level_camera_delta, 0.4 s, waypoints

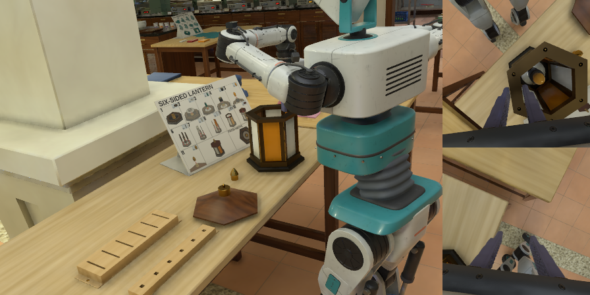R 458 529 1592, 0 100 0, 95 0 -32, 62. L 194 482 1481, 0 100 0, -94 -1 -35, 29. Base. Camera 1502, -4 38 92, 99 11 0

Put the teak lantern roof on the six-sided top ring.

R500500500 L500496500500500500512 B500500500
